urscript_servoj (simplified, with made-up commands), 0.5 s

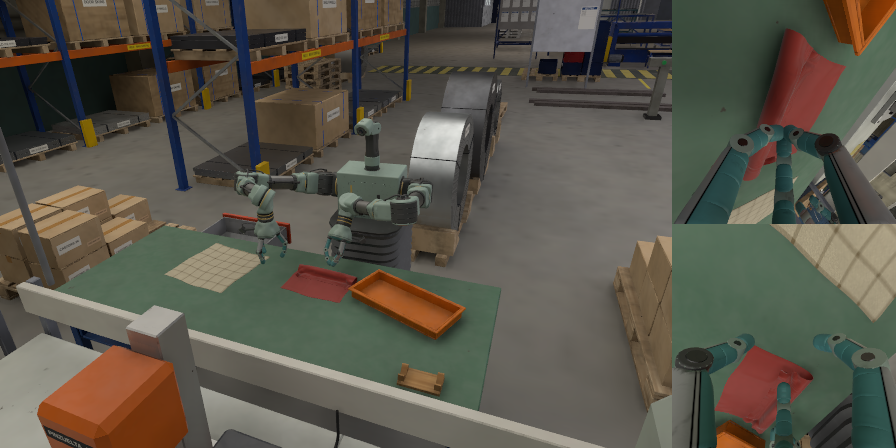R joints 107 47 -95 97 -118 118 15, 507 -272 960, 0 0 -100, -100 8 0, 75, tips 0 -46 147, 39 23 147, -40 23 147. L joints 102 5 -97 130 -156 114 131, 417 -50 913, 58 -11 -80, 62 70 35, 0, tips 0 7 147, 6 -4 148, -7 -4 147. Torso joints 264. Base. Camera 1850 511 1814, -84 -32 -43, -34 94 -3
right: servoj([1.8649, 0.8144, -1.6641, 1.6846, -2.0540, 2.0551, 0.2620])
right: rq_move(120)
right: set_thumb([0.000, -0.046, 0.147])
right: set_index([0.039, 0.023, 0.147])
right: set_middle([-0.040, 0.023, 0.147])
left: servoj([1.7741, 0.0943, -1.6969, 2.2735, -2.7289, 1.9951, 2.2916])
left: rq_move(255)
left: set_thumb([0.000, 0.007, 0.147])
left: set_index([0.006, -0.004, 0.148])
left: set_middle([-0.007, -0.004, 0.147])
set_torso([0.264])
set_base([0.000, 0.000, 0.0000])

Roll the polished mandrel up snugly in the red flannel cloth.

right: servoj([1.8651, 0.8124, -1.6637, 1.6841, -2.0543, 2.0555, 0.2634])
right: rq_move(119)
right: set_index([0.040, 0.023, 0.147])
left: servoj([1.8444, -0.0890, -1.8204, 2.2732, -2.8630, 2.1185, 2.6257])
left: set_thumb([0.000, 0.001, 0.145])
left: set_index([-0.001, 0.001, 0.144])
left: set_middle([-0.001, 0.000, 0.144])
set_base([0.000, 0.000, 0.0004])
